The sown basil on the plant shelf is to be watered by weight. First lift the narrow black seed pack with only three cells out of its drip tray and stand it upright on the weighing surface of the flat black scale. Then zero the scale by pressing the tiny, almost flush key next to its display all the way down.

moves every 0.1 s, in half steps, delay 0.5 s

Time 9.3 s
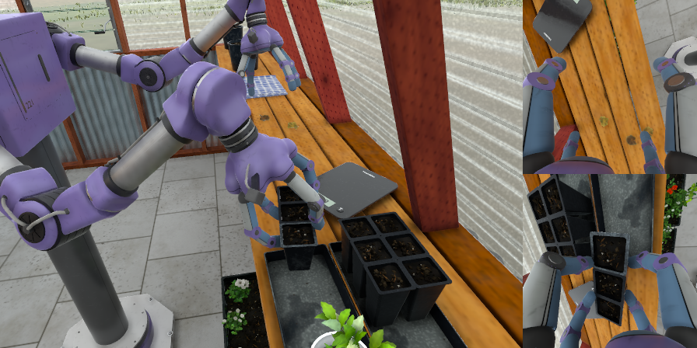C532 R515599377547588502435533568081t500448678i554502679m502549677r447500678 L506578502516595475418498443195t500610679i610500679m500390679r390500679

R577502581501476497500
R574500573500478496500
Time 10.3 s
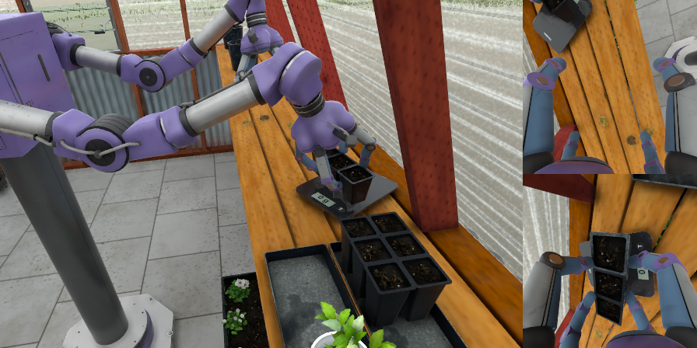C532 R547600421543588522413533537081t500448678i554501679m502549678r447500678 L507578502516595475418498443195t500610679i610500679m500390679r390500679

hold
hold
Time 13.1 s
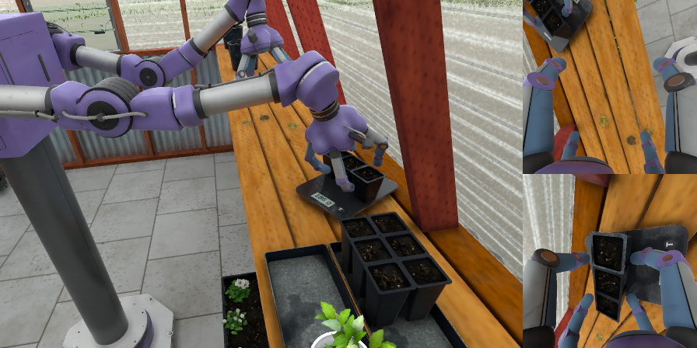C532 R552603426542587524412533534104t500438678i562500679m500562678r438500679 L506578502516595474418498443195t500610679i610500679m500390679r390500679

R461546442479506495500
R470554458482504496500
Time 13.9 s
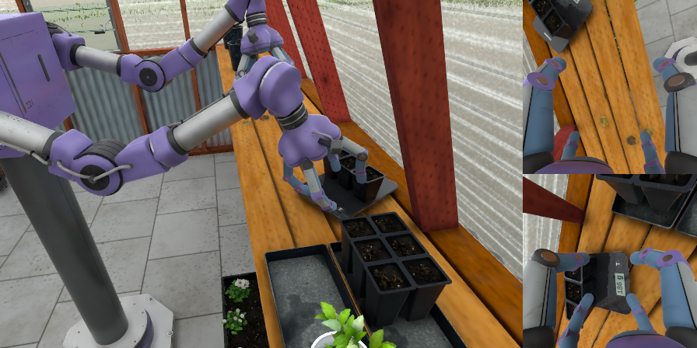C532 R537608404548588501416545530104t500438678i562500679m500562678r438500679 L506578502516595474418498443195t500610679i610500679m500390679r390500679

Rt500503501i499500501m500499501r501500501
Rt500521504i489501503m500497505r511501503
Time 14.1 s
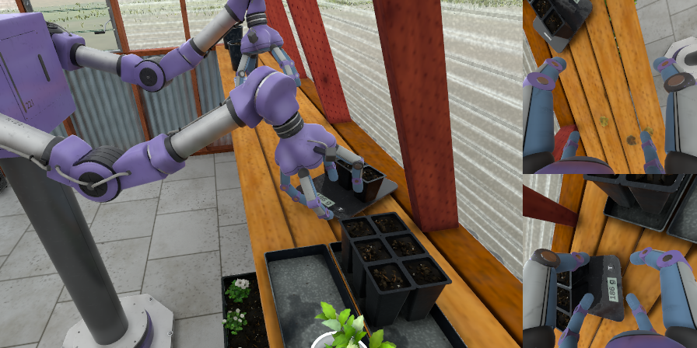C532 R536610403548588498416547529104t500438678i562500679m500562678r438500679 L506578502516595474418498443195t500610679i610500679m500390679r390500679

Rt500548502i485503508m499483510r515502509
Rt500570491i478504509m499475510r521503510
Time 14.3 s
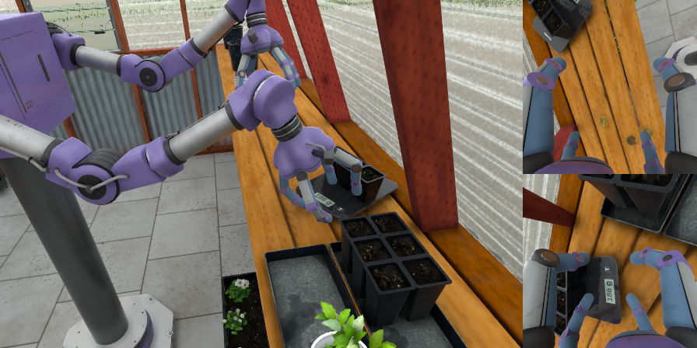C532 R536611403548588498416547529104t500438678i562500679m500562678r438500679 L506578502516595475418498443195t500610679i610500679m500390679r390500679

Rt500572477i477504507m499475506r522503506
Rm500483502r518502502
Rt500523485m500493500
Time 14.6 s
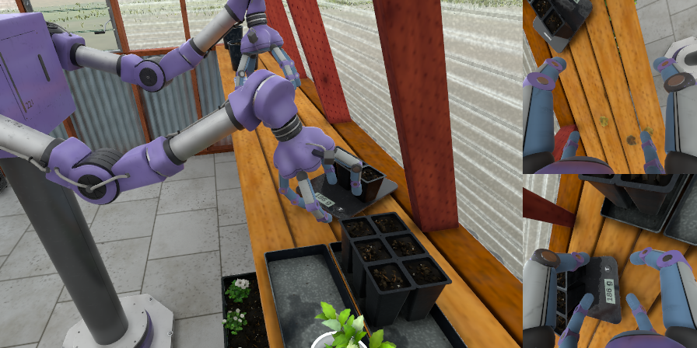C532 R536611403548588498416546529103t500439679i562500679m500561679r439500679 L506578502516595475418498443195t500610679i610500679m500390679r390500679

Rt500508493m500497499r506500500
Rt500497502i494499493m500493493r509499493
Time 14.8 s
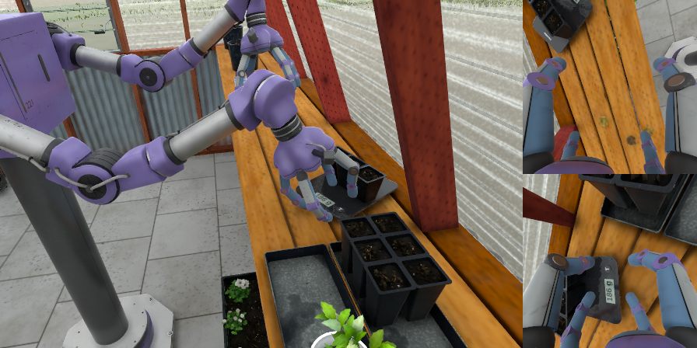C532 R536611403548588498416546529068t500469683i553502685m500556686r447501685 L506578502516595475418498443195t500610679i610500679m500390679r390500679

Rt500488509i493497475m501491475r507498475
Rt500482513i499496454m501493453r504497453
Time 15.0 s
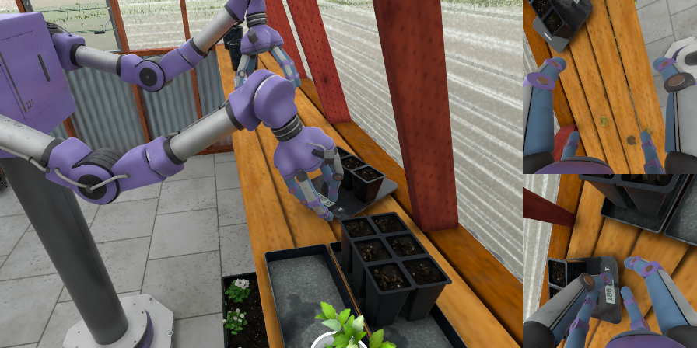C532 R536611403548588498416546529005t500516670i541504690m499540690r459503690 L506578502516595475418498443195t500610679i610500679m500390679r390500679

Rt500478514i508496452m501504453r492497454
Ri511498470m500500460r488498470
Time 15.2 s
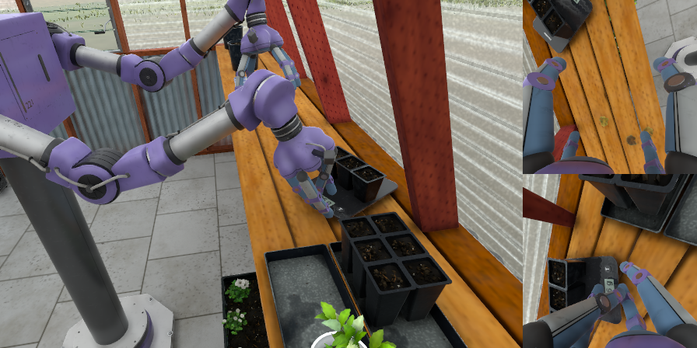C532 R536611403548588498416546529000t500527661i534505690m499537690r466504690 L506578502516595475418498443195t500610679i610500679m500390679r390500679

Rt500486509i508499489m500500480
Rt500493504i505500496m500504496r494500497
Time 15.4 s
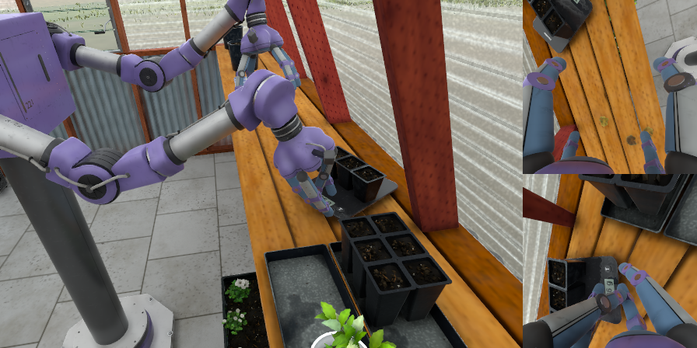C532 R536611403548588498416546529000t500527661i528505686m499532687r472503687 L506578502516595475418498443195t500610679i610500679m500390679r390500679

Ri502500496m500502497r497500496
R504502500r498500496
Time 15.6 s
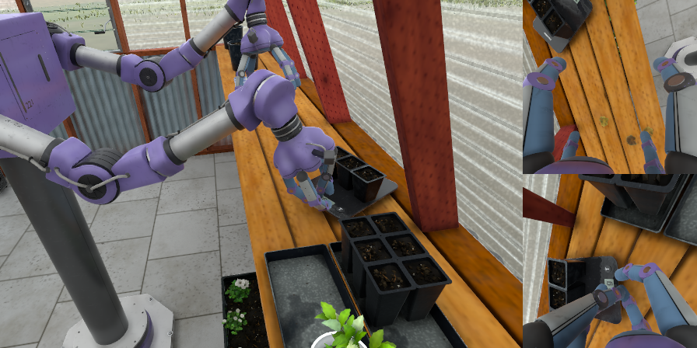C532 R536611403548588498416546529000t500525662i523502656m500537668r479501656 L506578502516595475418498443195t500610679i610500679m500390679r390500679

R513508500499502498500
R523514500
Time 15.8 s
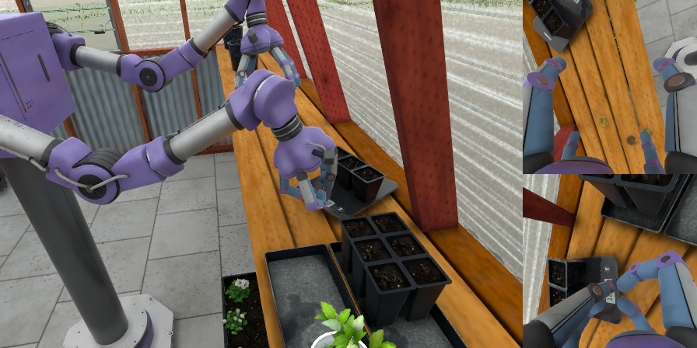C532 R536611403548588498416546529007t500505676i531500636m500532637r470500637 L506578502516595475418498443195t500610679i610500679m500390679r390500679

R530522500
R530524500
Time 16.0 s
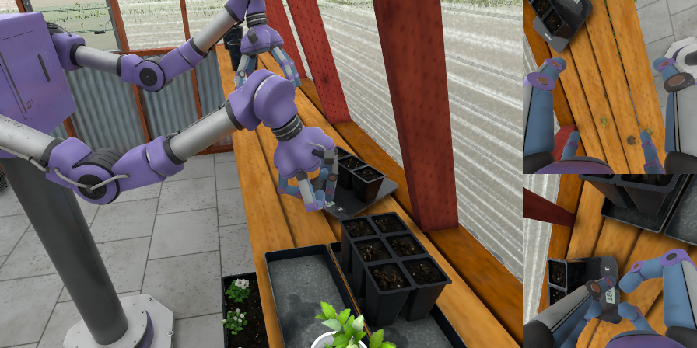C532 R536611403548588498416546529012t500502678i533500635m500534636r467500636 L506578502516595475418498443195t500610679i610500679m500390679r390500679

R518528502
R507528502
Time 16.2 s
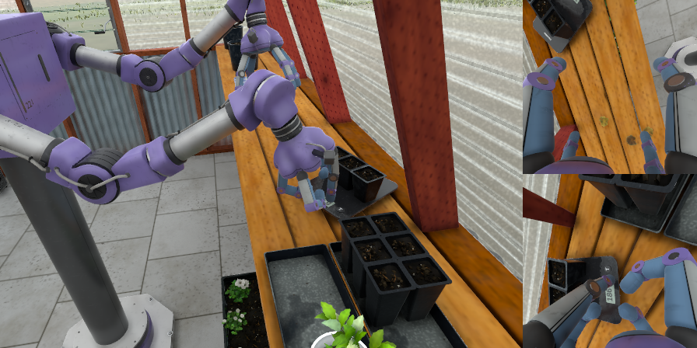C532 R536611403548588498416546529015t500500679i534500633m500534633r466500633 L506578502516595475418498443195t500610679i610500679m500390679r390500679

R500530500
R500532500
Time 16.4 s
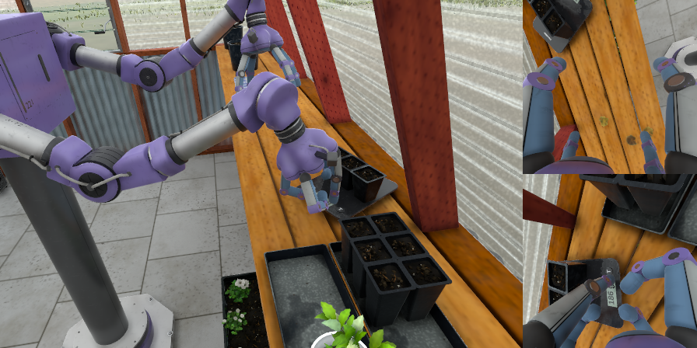C532 R539613403549587498417547530015t500500679i534500632m500534632r466500632 L506578502516595475418498443195t500610679i610500679m500390679r390500679

R500540500
R500546500
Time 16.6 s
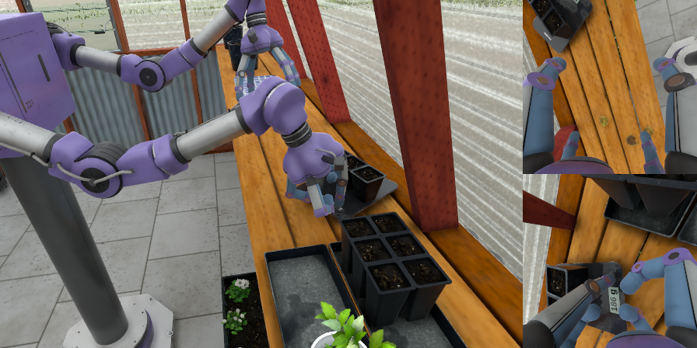C532 R542615402548587498417547530015t500500679i534500632m500534632r466500632 L506578502516595475418498443195t500610679i610500679m500390679r390500679

hold
R498546501t500498501
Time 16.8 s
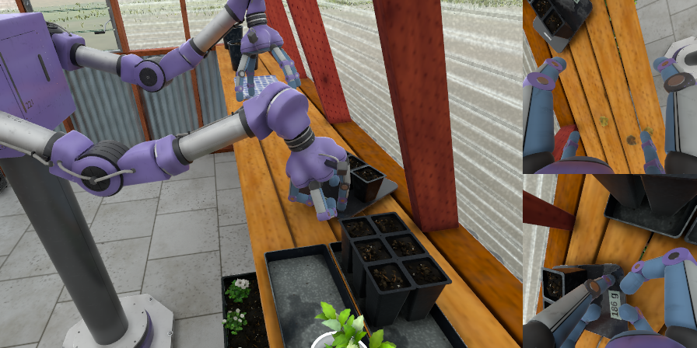C532 R543617403549587498417547530014t500500678i534500632m500534632r466500632 L506578502516595475418498443195t500610679i610500679m500390679r390500679

R498546501500500506500
Rt500497502
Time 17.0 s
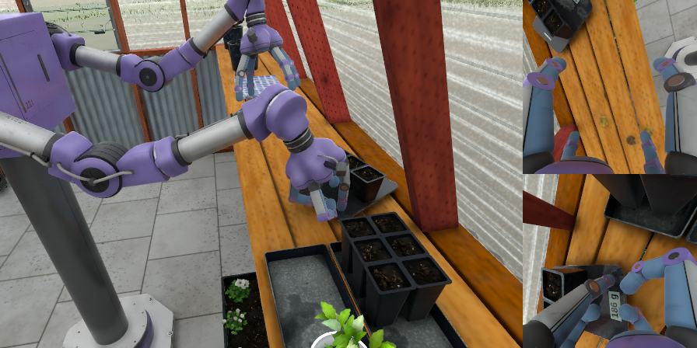C532 R543617403550586497418549530014t500501678i534500632m500534632r466500632 L506578502516595474418498443195t500610679i610500679m500390679r390500679

hold
R500536500
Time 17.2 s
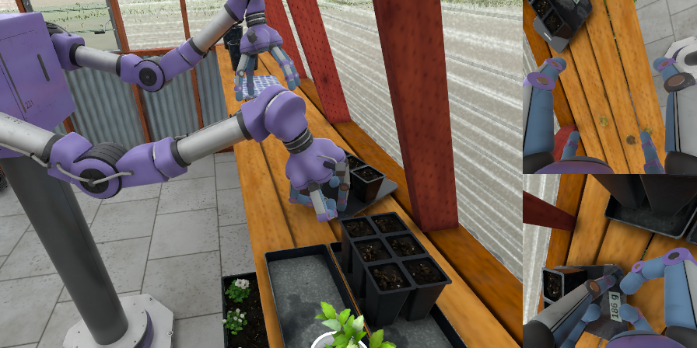C532 R543617402551586497418549530013t500501678i534500632m500534632r466500632 L506578502516595474418498443195t500610679i610500679m500390679r390500679

R500520500
R497490499t500497502
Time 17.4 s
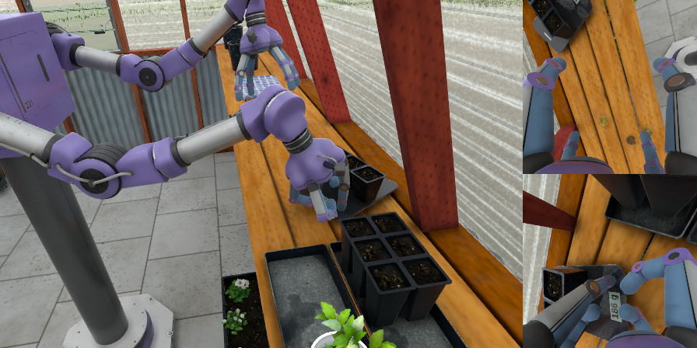C532 R543617403551586497418550530013t500501678i534500632m500534632r466500632 L506578502516595474418498443195t500610679i610500679m500390679r390500679

R494454500
R479420501
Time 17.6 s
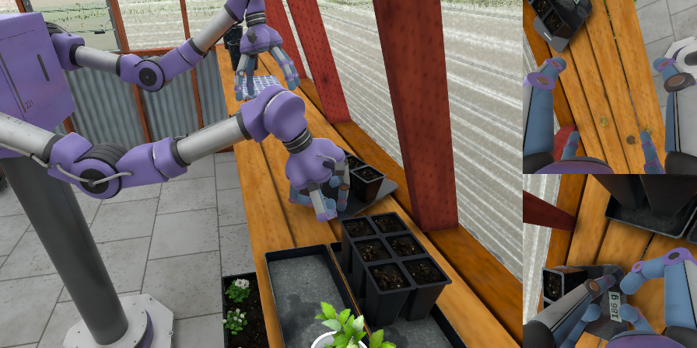C532 R543617403551586496418550530013t500501678i534500632m500534632r466500632 L506578502516595474418498443195t500610679i610500679m500390679r390500679

R463402503
R452404503t500502499
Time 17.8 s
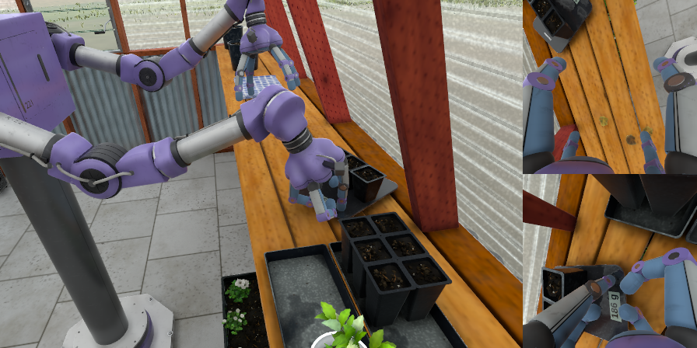C532 R543617403550586497418549530014t500501678i534500632m500534632r466500632 L506578502516595475418498443195t500610679i610500679m500390679r390500679

R448406502
R449410502t500500499
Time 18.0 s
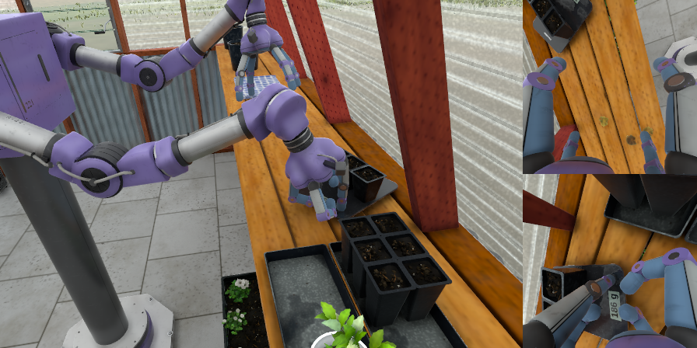C532 R542616403549587497417548529016t500499680i534500632m500534632r466500632 L507578502516595475418498442195t500610679i610500679m500390679r390500679

R454418502
R466436500t500500499
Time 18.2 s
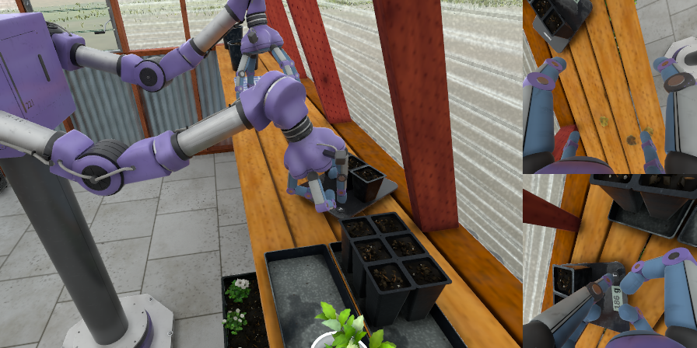C532 R540606403549587497417548530017t500498680i534500632m500534632r466500632 L506578502516595474418498443195t500610679i610500679m500390679r390500679

R477456500
R487476500t500501500
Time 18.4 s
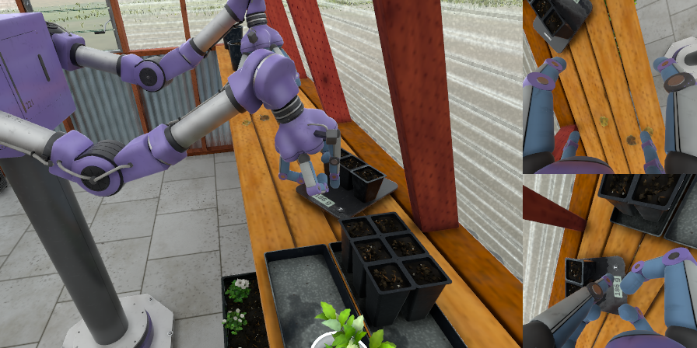C532 R535596403549587497417548530016t500499680i534500632m500534632r466500632 L507578502516595474418498443195t500610679i610500679m500390679r390500679

hold
hold
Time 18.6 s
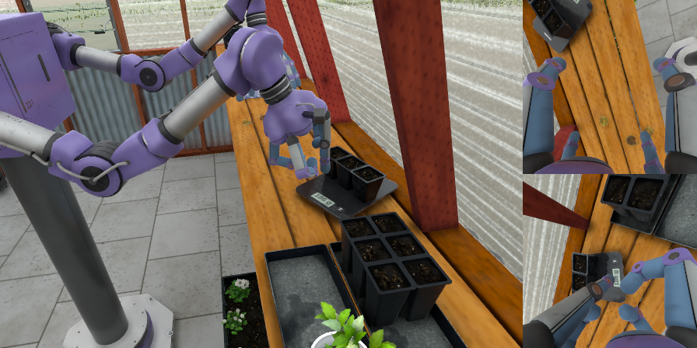C532 R529587403550587497417548530015t500500679i534500632m500534632r466500632 L506578502516595474418498443195t500610679i610500679m500390679r390500679

hold
Rt500497501i501500502m500501502r500500502
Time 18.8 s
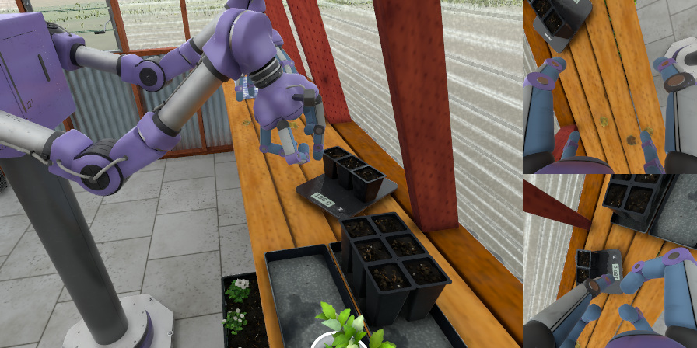C532 R526581404549587497417548530015t500499679i534500632m500534632r466500632 L506578502516595474418498443195t500610679i610500679m500390679r390500679

Rt500476509i508500520m500508520r492500520
Rt500436512i534500542m500533542r467500542
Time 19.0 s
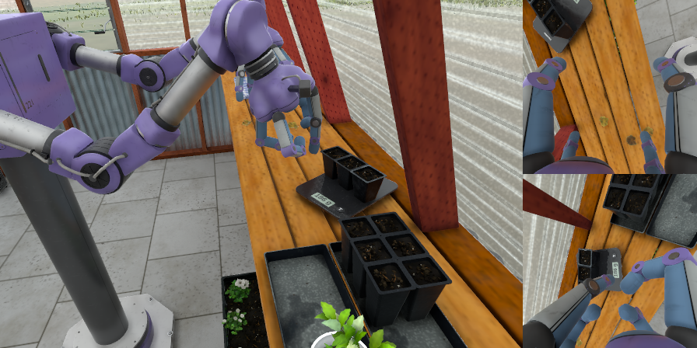C532 R525579404549587497417548530015t500500679i534500632m500534632r466500632 L506578502516595475418498443195t500610679i610500679m500390679r390500679

Rt500410504i563500544m500562544r437500544
Rt500415491i562500527m500562527r438500527
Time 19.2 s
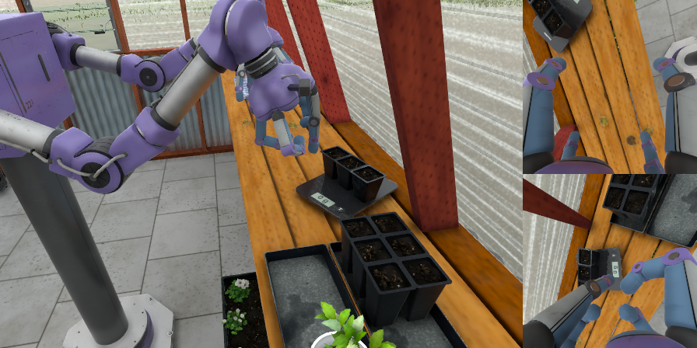C532 R525579404549587497417547530015t500500679i534500632m500534632r466500632 L506578502516595475418498443195t500610679i610500679m500390679r390500679

hold
hold
Ri510500498m500510498r490500498
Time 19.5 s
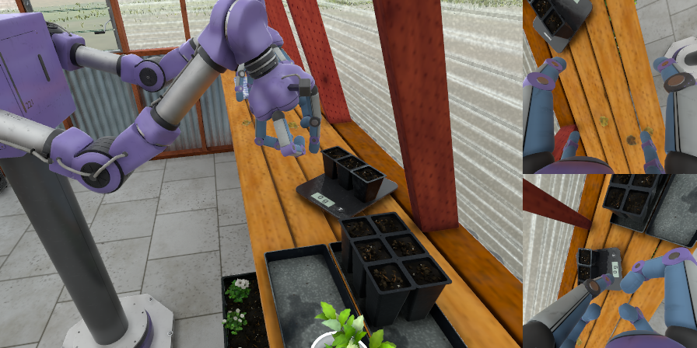C532 R525579404549587497417547530022t500494681i535500637m500535637r465500637 L506578502516595475418498443195t500610679i610500679m500390679r390500679

Rr493500499
hold
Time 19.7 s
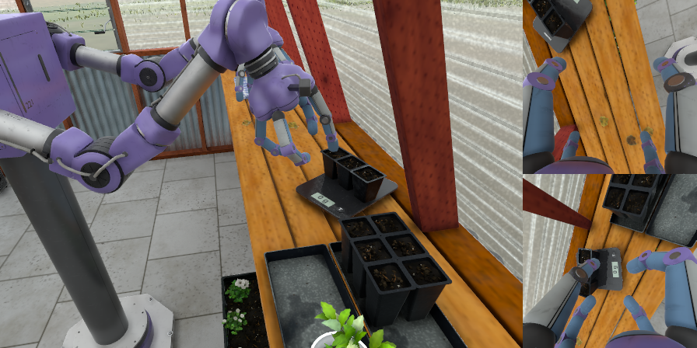C532 R525579404549587497417547530130t500427690i577500679m500577678r423500678 L506578502516595475418498443195t500610679i610500679m500390679r390500679

hold
hold
